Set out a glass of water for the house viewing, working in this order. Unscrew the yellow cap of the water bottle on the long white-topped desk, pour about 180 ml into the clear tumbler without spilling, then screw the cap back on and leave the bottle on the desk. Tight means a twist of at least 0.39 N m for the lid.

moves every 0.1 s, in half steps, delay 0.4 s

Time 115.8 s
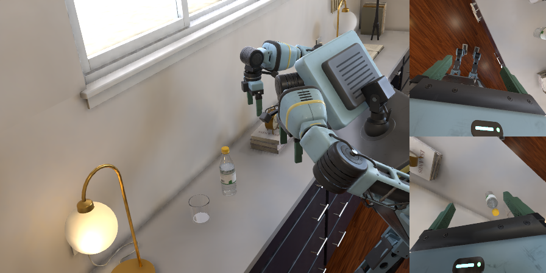C528 R534684647500600500520500402110e603649674 L551672538499600500480499598110e567643467

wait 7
R500498500 L500502500
R500492500e499498503 Le499498498
R500484500e498492504 Le500492496
R500478500e500484504 L500502500e500486496
R502474499e502478503 Le499486494
R502468499499500503500e504470502 Le500482493
R500464500e504464502 L499504498e502478492
R500460500e503456501 Le505474493
R500460500e502452499 Le506474494
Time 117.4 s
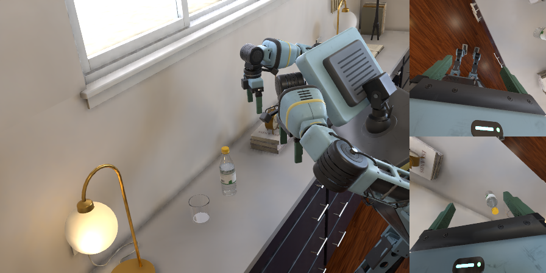C528 R534680647500600500520500402110e603646675 L551672538499600500480499598110e567640466

R500458500e504450500 Le507474496
R501460502e504448500 Le510472497
R501462502e506446499 Le512470497
R500466500e507450496 L500502500e515474498
R499470498e504454495 L500500500e514478501
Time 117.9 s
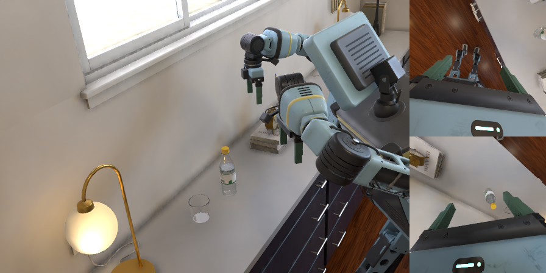C528 R535669647499600499520500402110e604634675 L551672538499600500480500598110e569633465

R499476498e504462495 Le514480501
R497480499e502468496 L500496500e515480503
R498490501e498478497 Le510490501
R497494499502500499500e498486497 L500496500
R497502499501500497500
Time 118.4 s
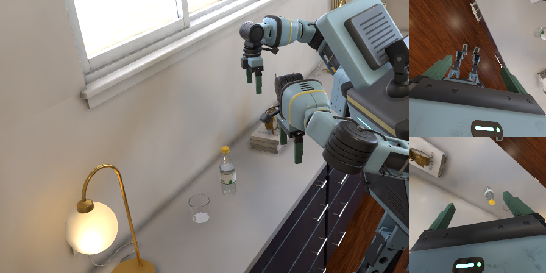C528 R535659647499600499520500402110e605620674 L551672538499600500480499598110e573626465

L500498500
hold
hold
hold
hold
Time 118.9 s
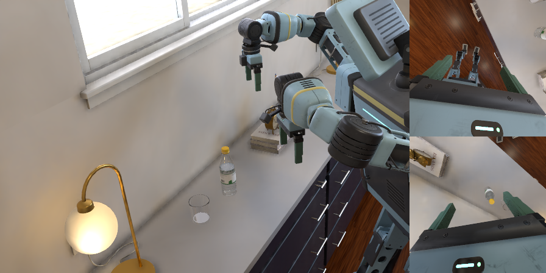C528 R534658647501600500520500402110e604617673 L551672538500600501480499598110e574625465

R499502498498500501500
R495504496497500502500
R492508493495502503500
R487514489492502507500
R484520484489504509500
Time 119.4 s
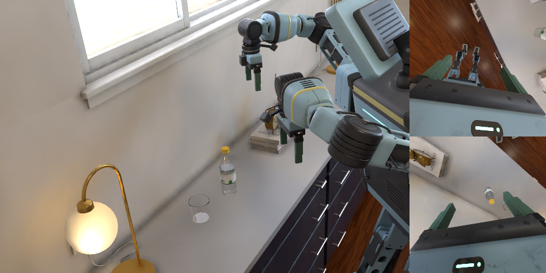C528 R534658647501600500520499402110e604618673 L551672538500600501480499598110e574625465

R480522481484504509500e501516509 L500500500
R476526479483506510500e500516507
R473528474481506511500e499522510
R470532469476508511500e498532513
R467528466473510513500e499536514
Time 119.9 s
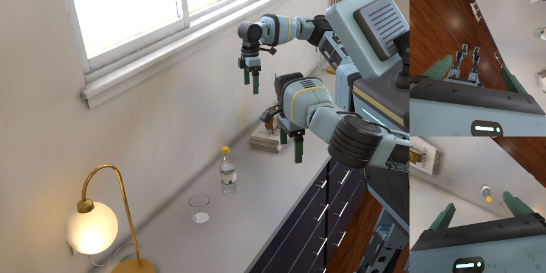C528 R531662643495600492518493402110e604621675 L551672538499600501480499598110e574625465

R466532462471510514500e499538514
R463528456468512516500e501536513
R462528455465514515500e499546514
R461526453464516514500e496550514
R460522451460518514500e497548511
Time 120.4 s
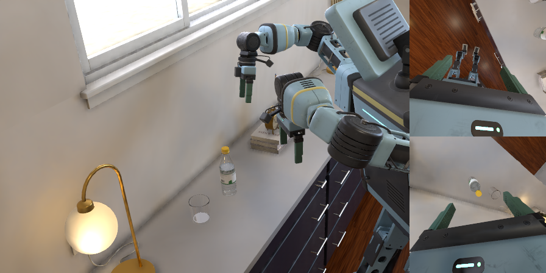C528 R523670635484595472513473404110e603629678 L551672538500600501480499598110e574625465

R459516450458520515500
R459514450455522514500e496560509
R459506452452524514500e498560508
R460504454450526510500e499562505
R462502457448526509500e498564504
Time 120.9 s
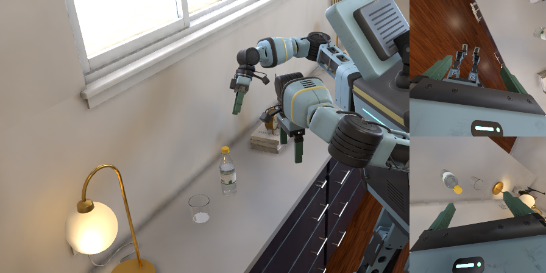C528 R512677622466577445505443418110e602641681 L551672538499600501480499598110e574625465

R463498464447528508500e498566501
R462492471447530508500e498564497
R466494478446530506500e500566496
R470492485443532505500
R475500493443532501500
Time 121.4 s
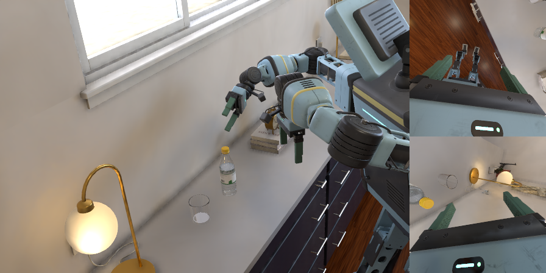C528 R502678609445542428496412452110e601658682 L551672538499600501480499598110e574625465

R477496500443532501500
R481502507443532498500
R485508513443534498500
R490512519445534497500
R497520523446534494500e503558477
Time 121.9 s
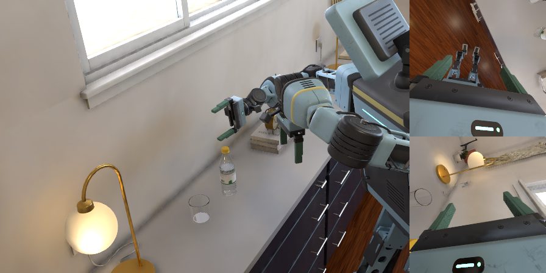C528 R493677605424504435491401505110e601675680 L551672538499600501480499598110e574625465

R501526525446534494500e502554476
R505530525448534493500e503556473
R509536525449532492500e504554470
R514542524453532490500e504550470
R520544523455532489500e505548469
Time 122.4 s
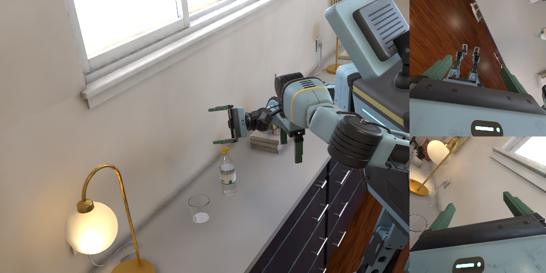C528 R490680609408481467497418557110e602692674 L551672538499600501480499598110e574625465

R525550520457530490500e506548466
R528550516460530491500e504544467
R530552513462530490500e503540468
R533548509465528488500e503536468
R535548505468526488500e505534469
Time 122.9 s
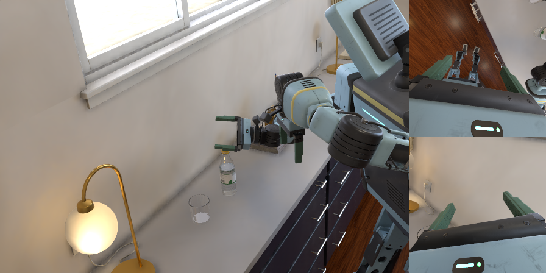C528 R494692616402484508514455588110e604706666 L551672538499600501480499598110e574625465

R536548502471524489500e505532469
R537544500473522490500e505528472
R536542498475520489500e504524475
R533536497480518489500e504522475
R531532498483518491500e503520477
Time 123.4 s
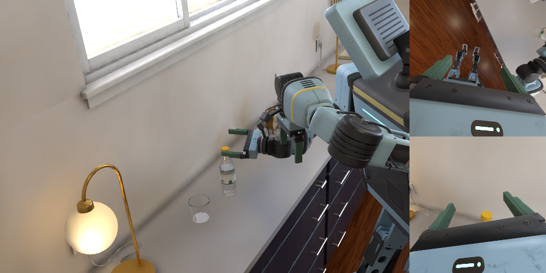C528 R502704618406501533532480593110e605715658 L551672538499600501480499598110e575624465

R529528495484516493500e502516480
R525524495487512494500e502514483
R520518495490510494500e501512486
R517516497493508495500e501510490
R512508497494506497500e500504493
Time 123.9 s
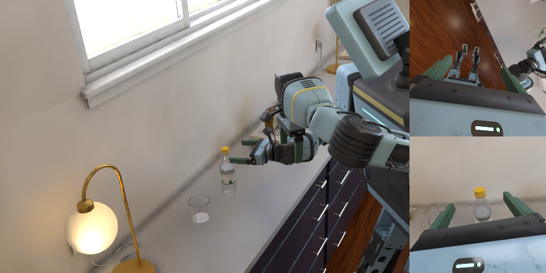C528 R512715618414517547547495588110e606721651 L551672538499600501480499598110e574625465

R508506498
hold
R500502500
hold
hold
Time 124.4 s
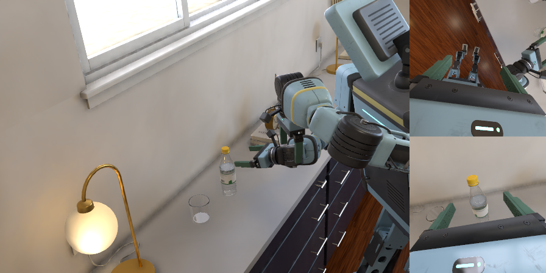C528 R516719617418525552554500584110e607723649 L551672538499600501480499598110e575624465

R491516505
R482534508
R475552512
R467564514
R462574517e494502494
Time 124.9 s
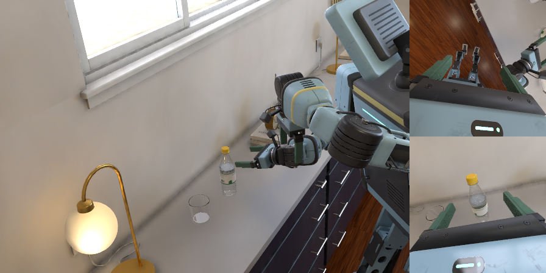C528 R516720617418525552554500584110e607723649 L551672538499600501480499598110e574625465

R456576520e489502493
R453562527e484500493
R452542530499500498500
R458524527
R466514522500500500474
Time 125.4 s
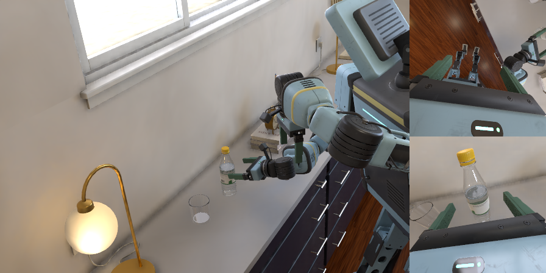C528 R505740622419526552554500584110e606724647 L551672538499600501480499598110e574625465

R477508516
R484504512
R491502505
hold
hold
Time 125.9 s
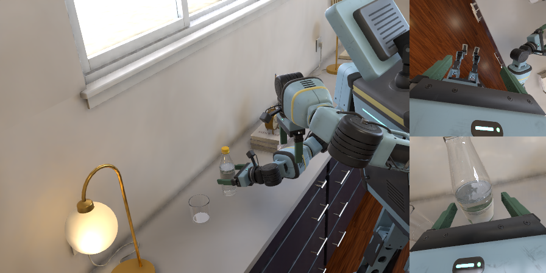C528 R496745628419526552554500584087e602724646 L551672538499600501480499598110e574624465

hold
R500500500500500500470
hold
hold
hold
hold
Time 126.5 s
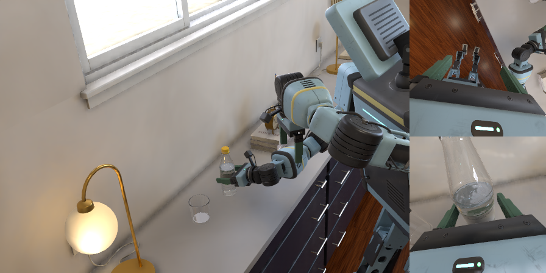C528 R494746628419526552554500584082e602724645 L551672538499600501480499598110e574625465

hold
R500498500
R500494500500500500494
R500484500
R500470500500500500500
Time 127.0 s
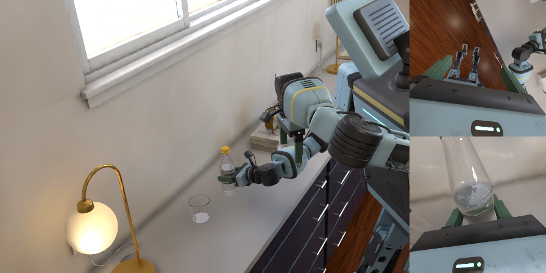C528 R494746628419526552554500584059e602724645 L551672538499600501480499598110e574625465

R500466500e493490511
R499470498
R499478498
R500488500
hold
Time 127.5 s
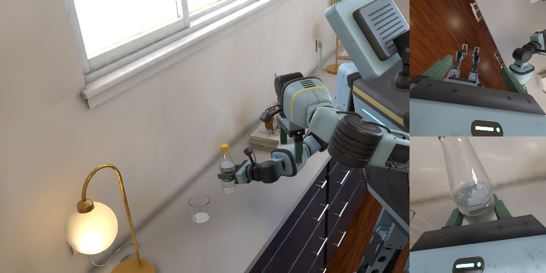C528 R494741628419526552554500584058e601722647 L551672538499600501480499598110e574625465

hold
hold
R506490483500498500500 L494504501500504500460
R511480464500494500500 L489510504500508500460
R515478443500490500500 L482514506500510500460
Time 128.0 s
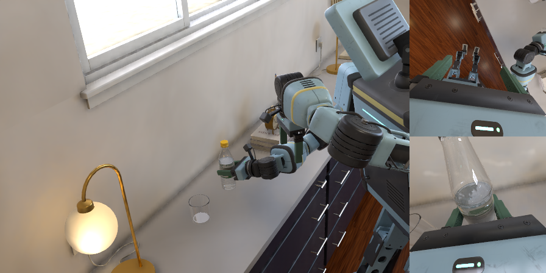C528 R494738628419526552554500584058e600722648 L551672538499600501480499598110e574625465

R518480427500486500500e496508486 L479516508500514500468
R521486412500482500500e497510483 L474520508499516498500
R525492403500478500500e500512479 L471522510499518498500
R526498397500476500500e501516474 L469524511500520500500
R526500397500476500500e502516471 L471522510499518503500
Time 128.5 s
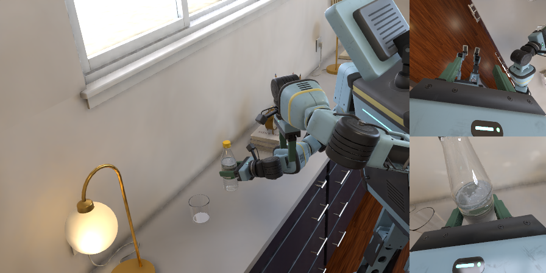C528 R498734617415526546548500588058e601724645 L547674540500600501488499599058e573627467

R526500397500476500500e501516469 L471522510500518500500
R526498397500476500500e498516469 L469520511500518500500
R528500396500476500500e499516466 L469524511500518500500
R529500398498476501500e498514464 L471524510501518502500
R527498399500474500500e495512464 L471522510501520502500
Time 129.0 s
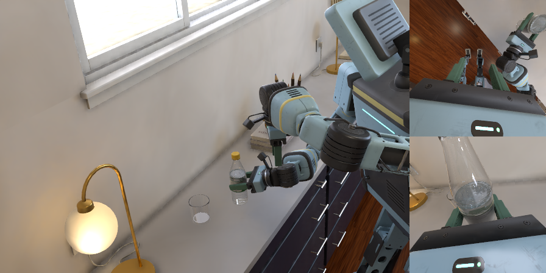C528 R505733589407526527528500596058e601728638 L539680542500600500506500600055e571632473

R527500399499476498500e494512462 L469524511500520500500
R524500410499478498500e495510464 L469522511500518500500
R522500425500482500500e496508470 L471520510501518502500
R517500446500486500500 L475520509501516502500
R511498464500492500500 L479516508500512500500
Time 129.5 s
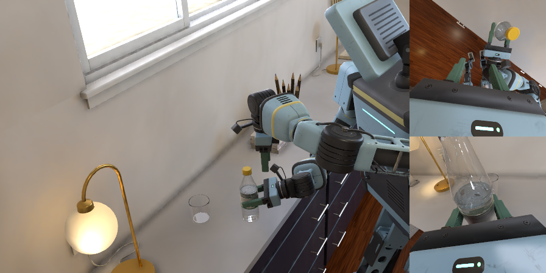C528 R513733561404526505505500600058e600732627 L531687545501600500524500597055e569637479

R503498482498496501500 L483510507500510500500
R501500495 L489508504
L494504501499502503500
hold
L503500501500502500500
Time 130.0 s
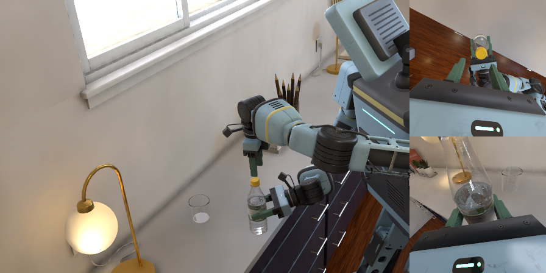C528 R517733547404526494494500600058e599733621 L524692548501600500537500593055e569641485

hold
L500500500
L500500500
L499512503
L500528507500500500497
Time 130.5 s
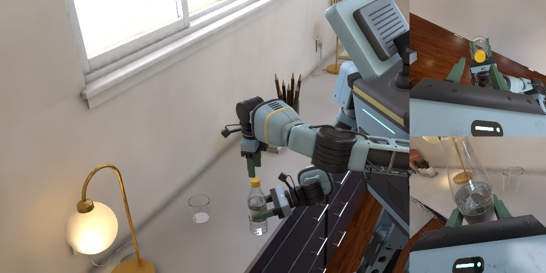C528 R517733548404526494494500600058e599733621 L524692548500600500538500592055e569641486

L500538507
L499538505
L499534503
L500528500500500500494
L500520500
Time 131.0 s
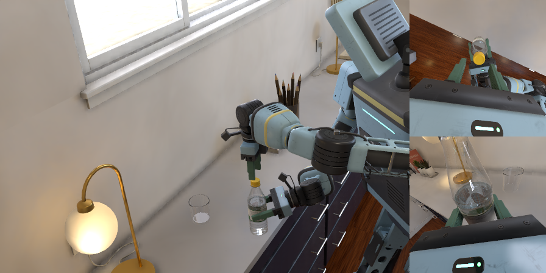C528 R517733548404526494494500600058e599733621 L523697549500600500538500592052e568644487

L500512500
hold
hold
L500500500500500500470
hold
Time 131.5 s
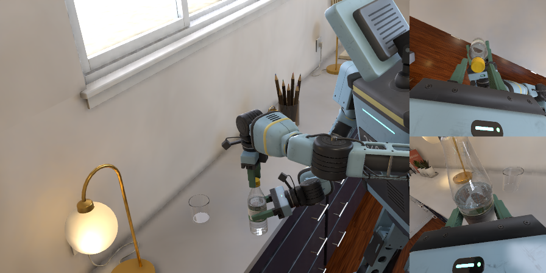C528 R517733548404526494494500600058e599733621 L523704549500600500538500592046e568648487

hold
hold
hold
hold
L502500499500498500500
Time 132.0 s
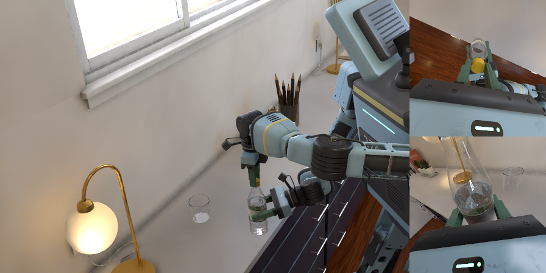C528 R517733548404526494494500600058e599733621 L523704549500600500538500592030e568648487

L502500499500488500500
L500500500498474501500
L500498500498456501500
R499498503502506499500 L500498500500438500500
R501498502502508499500 L499500498501418502500
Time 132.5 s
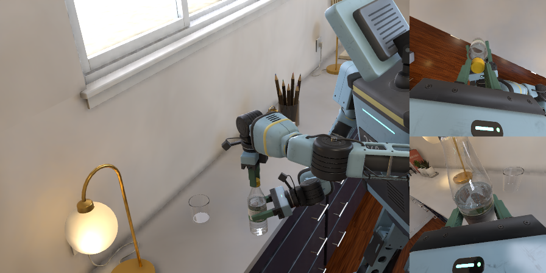C528 R517733547404526493493500600058e599733622 L523704549500600500536500593030e568648487

R500498500 L499500498499402503500
L500500500498396501500
L499500503499398503500
L501500502499398503500
L500500500499396503500
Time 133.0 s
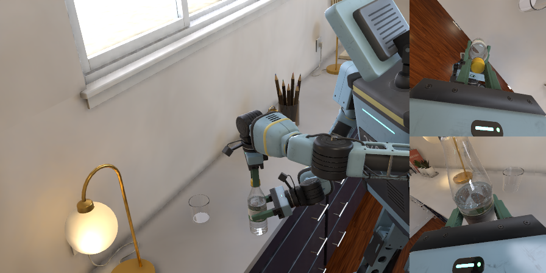C528 R517733548403526495495500600058e599733621 L523704549501600500475500597030e568647487

L500500500499396503500e503484501
L498500501498398504500
L498500501498398504500
L498502501498398504500
L497500499498398504500
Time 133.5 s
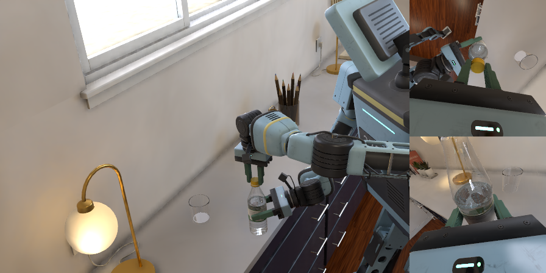C528 R517733548403525495495501600058e599733621 L523704549501600500403501524030e568645487

L497498499498398504500
L499498498498398504500
L499500498496398505500
L497500499495396503500
L497500499495398503500
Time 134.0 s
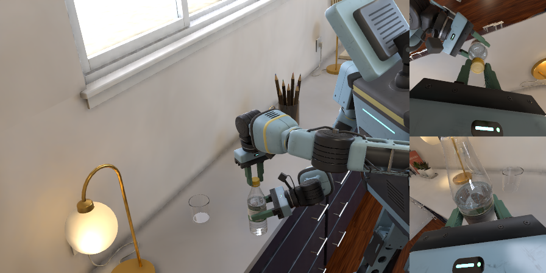C528 R516733548404526495495501600058e599733621 L523704549502600501419502441030e569643488

L499498498495398503500
L499498498495396503500
L498500497497398502500e505478509
L499498498497398502500
L499496498495398503500
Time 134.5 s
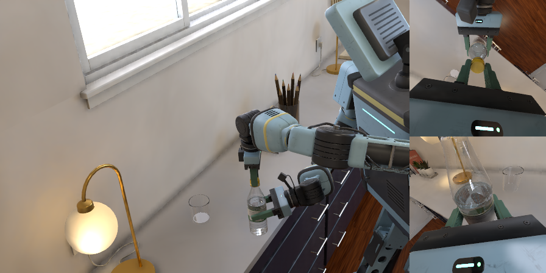C528 R516733547404526495495501600058e599733621 L523703550501600501513501401030e569640488

L499496498496398500500
L499496498497396499500
L499494498497400502500
L501494497497424502500
L503498501500450500500
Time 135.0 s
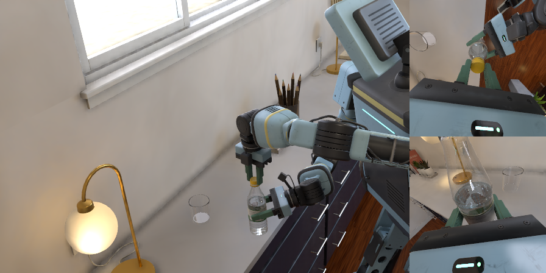C528 R517733547404527495495501600058e599733621 L523703550500600501584500446030e570636489

L501500502502474499500
R500498500500498500500
hold
hold
L502494499
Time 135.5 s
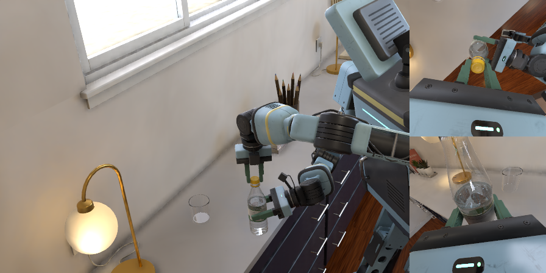C528 R517733548404526496495500600058e599733621 L523703549500600500600500504030e571633491

L500486500
L500476500
L500468500
L500466500
L500470500
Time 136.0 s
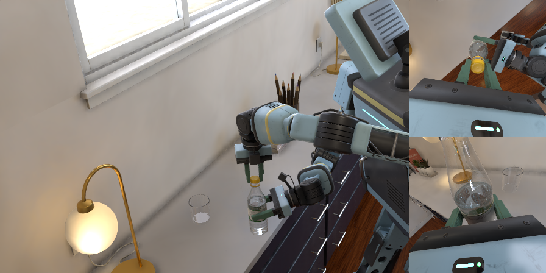C528 R517733548404526495494500600058e599733621 L523701549500600500600500504030e571632491

L500484500
L502496499
hold
hold
R483502503496498500500
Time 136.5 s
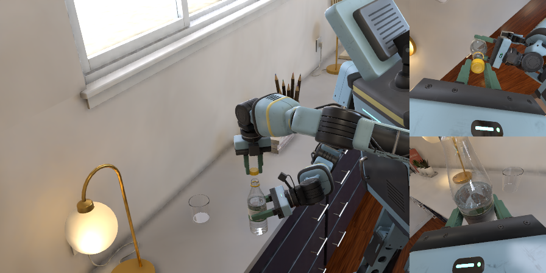C528 R517733548404526495495500600058e599733621 L523694549500600500600500504030e572629491

R462506506491498501500
R440508509486498499500e473488509
R427510510483498498500e466484508
R415512512480498498500e464484505
R407514514478496499500e463484500
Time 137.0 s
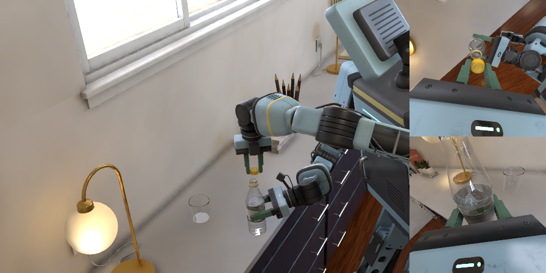C528 R513734548404526493494503600058e598733622 L523694549500600500600500504030e572629491

R403514516477496500500e461482497
R403512516476498498500e460480491
R408514512473498497500e462482482
R415514509470498496500 L500500500
R436512505468498497500
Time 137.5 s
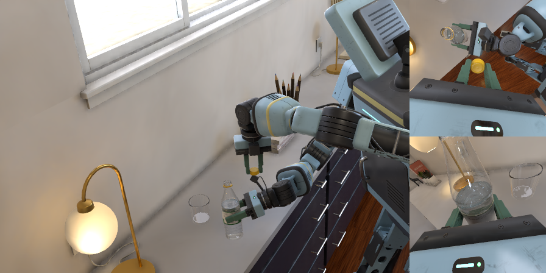C528 R489738551404525485491522597058e588728622 L523694549500600500600500504030e572629491

R458508499466498497500
R480508493464500498500
R494504490464500498500
R502508487466500497500
R501508490466500497500
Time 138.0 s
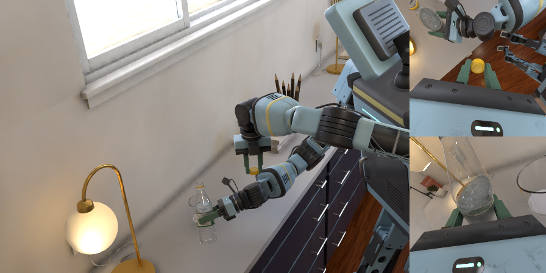C528 R469741553406523476490549587058e581725616 L523694549500600500600500504030e572629491

R502508487466500497500
R501508490466502497500
R502510492466502497500
R502508492466500497500
R502504492470500496500
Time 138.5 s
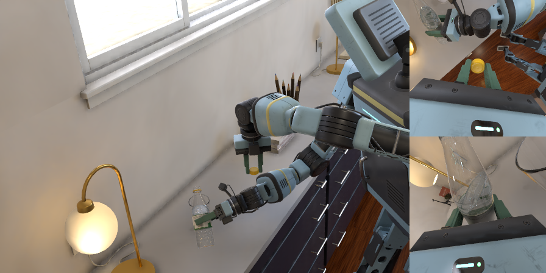C528 R468744550407517468492577563058e585729609 L523694549500600500600500504030e572629491

R501498495476500498500
R501496495481500499500
R501498497487500498500
hold
R500498500497500499500
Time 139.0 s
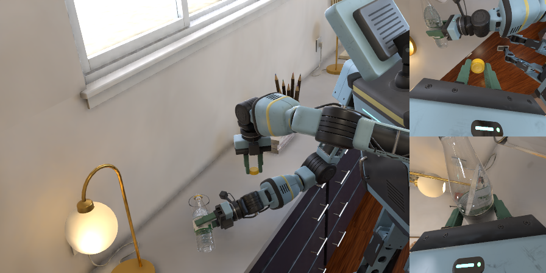C528 R469745548407511465495591542058e589731602 L523694549500600500600500504030e572629491

hold
hold
R501494497496500500500
R502488496488500500500
R502488496486500499500
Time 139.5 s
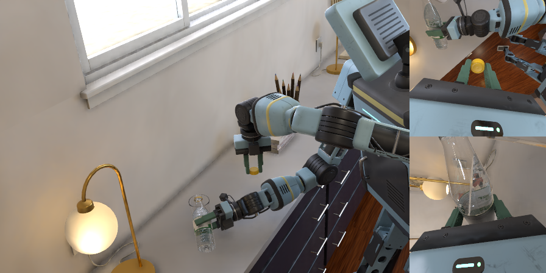C528 R469745548407510464496593536058e590732601 L523694549500600500600500504030e572629491

R501490497488502500500
R501490497488502500500e498500501
R501488497487500498500e497500506
R499488498487500498500e498500501
R499488498488500500500
